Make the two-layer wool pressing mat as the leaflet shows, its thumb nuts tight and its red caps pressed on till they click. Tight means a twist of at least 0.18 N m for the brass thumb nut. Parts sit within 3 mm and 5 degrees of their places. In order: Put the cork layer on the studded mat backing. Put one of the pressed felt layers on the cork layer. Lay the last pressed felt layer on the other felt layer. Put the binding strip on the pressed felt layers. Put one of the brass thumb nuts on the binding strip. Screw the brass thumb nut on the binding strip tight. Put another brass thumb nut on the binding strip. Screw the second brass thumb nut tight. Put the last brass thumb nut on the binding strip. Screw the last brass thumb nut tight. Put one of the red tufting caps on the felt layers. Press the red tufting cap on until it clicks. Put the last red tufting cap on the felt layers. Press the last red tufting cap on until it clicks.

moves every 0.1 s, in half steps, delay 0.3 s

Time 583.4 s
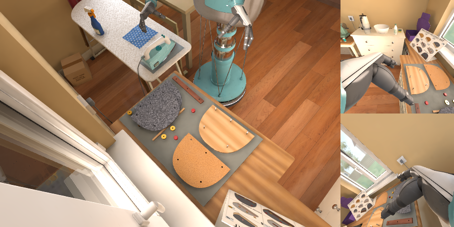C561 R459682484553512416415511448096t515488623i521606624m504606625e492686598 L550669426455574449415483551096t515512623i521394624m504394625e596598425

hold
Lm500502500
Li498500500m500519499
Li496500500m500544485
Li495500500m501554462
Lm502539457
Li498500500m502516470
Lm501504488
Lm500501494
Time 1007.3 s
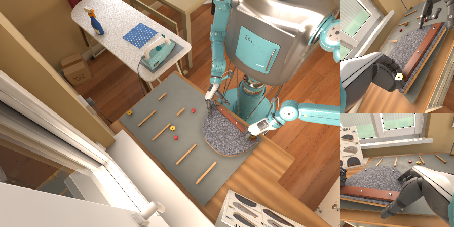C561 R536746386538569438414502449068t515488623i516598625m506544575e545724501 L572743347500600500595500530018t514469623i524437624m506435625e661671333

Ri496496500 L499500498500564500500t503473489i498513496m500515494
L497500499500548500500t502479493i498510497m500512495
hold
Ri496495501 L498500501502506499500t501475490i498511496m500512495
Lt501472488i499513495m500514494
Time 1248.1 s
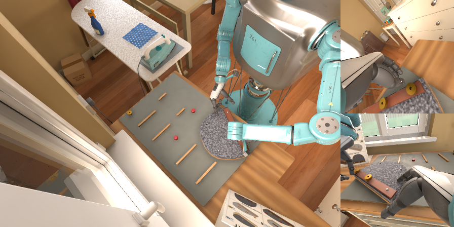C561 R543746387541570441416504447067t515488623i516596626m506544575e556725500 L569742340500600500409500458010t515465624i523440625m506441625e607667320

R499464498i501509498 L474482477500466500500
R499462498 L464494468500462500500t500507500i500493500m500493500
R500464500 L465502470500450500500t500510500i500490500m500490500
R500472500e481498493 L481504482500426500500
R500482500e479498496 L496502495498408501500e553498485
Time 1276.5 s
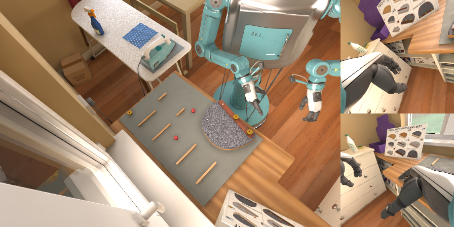C561 R588734384569570480469504405071t515488623i515605624m506544575e525724475 L631733368500600500488500599040t515481624i524426626m507426625e701682394

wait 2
Ri502501500m500500508
Ri505501500m499508528
Ri507500501m499536546
Ri506500501m501559539
Rm501545520
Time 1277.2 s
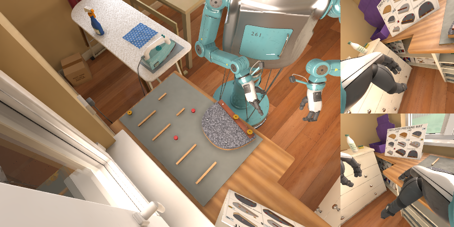C561 R588734384569570480469504405071t515488623i516606623m506543577e525724475 L631733368500600500487500599040t515481624i524426626m507426625e702682394

Rm501527502
Rm500512499
hold
Rm500503500
hold
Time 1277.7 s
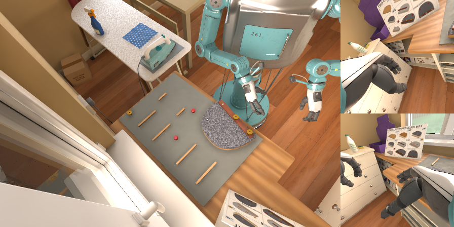C561 R588734384569570480469504405096t515488623i524605625m506599626e525724475 L631733368500600500487500599040t515481624i524426626m507426625e702682394

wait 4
R485498500500502504500t500509502i500495501m500495500 L501498497502502504500t500505500i500495500m500495500
R463498501502502510500t500515502i500489501m500489500 L502496495503504507500t500510500i500489500m500489500
R435496503504504518500t500515501i500490500m500489500 L502492490503506512500t500515500i500485500m500485500
R412494504504506524500t500510500i500493499m500489500 L501490487505508515500t500517500i500483500m500484500
R397492505506506528500t500509499i500493499m500488500 L502488486506510519500t500518500i500483500m500483500
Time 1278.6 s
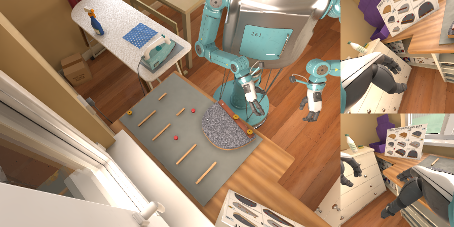C561 R587733384568570480468504405096t515490624i524603625m506605625e525724475 L631733367499600501488499599042t515482624i524425626m507425625e702681395

R391494505506506528500t500510500i500490500m500488500e433478497 L503488483507510521500t500517498i499488499m500484500
R389494506506508528500t500511500i500489500m500488500e431474498 L503488483507510521500i500491498
R391494505508508527500t500504500i500489500m500490500 L503488483505508522500
R390494504510508526500t500502500i500496500m500495500 L503488483504506523500
R388496504509508525500t500502500i500496500m500497500 L504488485504506523500i500497499
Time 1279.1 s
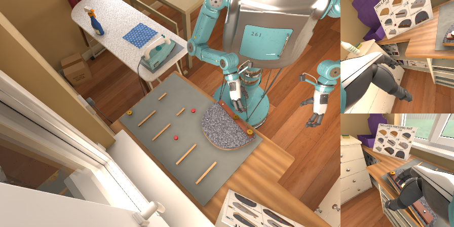C561 R564733385551584481463501407061t516510625i523586626m506585626e512721475 L631731364485599506496493600094t515508624i524398626m507399625e710674399

R388498504508510523500t500503500 L504488485504506523500
R389500506507510521500t500501500m500498500 L504488485504504523500
R389500506509510520500t500508499i500495499m500495499 L504488485502502523500
R388500504511510519500t500501500i501500500m501500500e447456513 L503490483501500522500
R388498504510510517500i500501500 L503490483501500522500
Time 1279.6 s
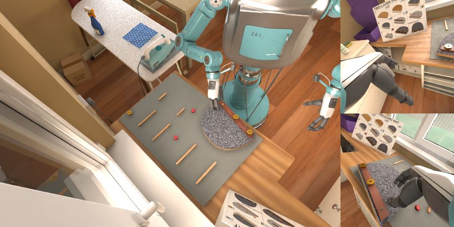C561 R533732387529594484456498410044t516517625i523576626m506576626e496713477 L631727360467594512504489599096t515513623i524395625m507394625e716666404

R388500504509510516500m500502500 L502488486501498522500
R388500504508512514500 L504488485498496521500
R388500504508512512500 L502490486498496521500
R386500505508510512500 L504490485498496521500
R386500505507510510500 L502490486498494521500
